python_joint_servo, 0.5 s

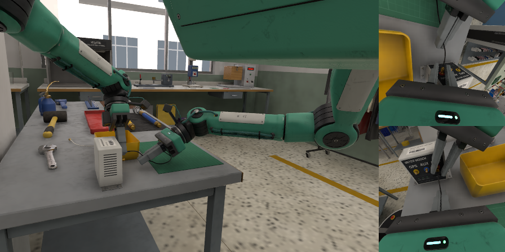R joints 18 28 -40 90 -95 50 -65, 546 -50 27, 17 85 -50, 98 -20 -2, 1. L joints 76 3 -111 56 -69 88 -50, 562 6 59, -50 10 -86, -84 16 51, 18. Torso joints 746. Base. Camera -74 249 296, 78 -58 -23, -59 -81 5
right.servo_j([0.317, 0.484, -0.690, 1.565, -1.653, 0.877, -1.141])
right.gripper.move(0.001)
left.servo_j([1.325, 0.047, -1.929, 0.971, -1.209, 1.534, -0.880])
left.gripper.move(0.018)
torso.move(0.746)
base.move(0.000, 0.000, 0.000)

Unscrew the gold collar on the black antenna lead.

right.servo_j([0.317, 0.482, -0.690, 1.562, -1.651, 0.878, -1.142])
right.gripper.move(0.000)
left.servo_j([1.337, 0.065, -1.936, 1.023, -1.235, 1.492, -0.849])
left.gripper.move(0.000)
base.move(0.000, 0.000, 0.001)
